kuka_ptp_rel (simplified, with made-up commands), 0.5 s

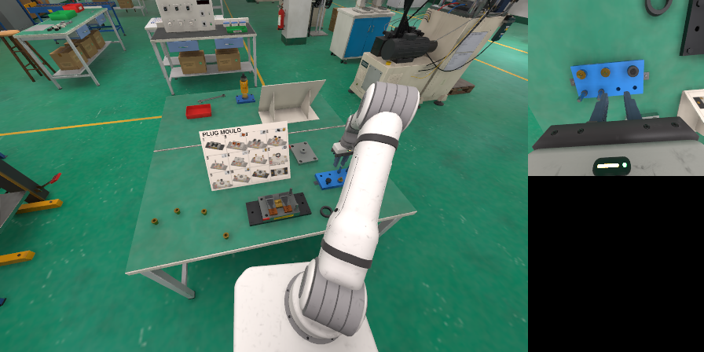R joints 26 48 85 0 46 -34, 616 -274 932, 1 0 -100, -13 99 0, 28. Torso joints 574. Base. Camera 1 143 1601, 64 -5 -76, -8 -100 0

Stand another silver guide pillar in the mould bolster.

PTP_REL {A1 1.58, A2 8.00, A3 -10.85, A4 -0.22, A5 2.91, A6 -1.21}
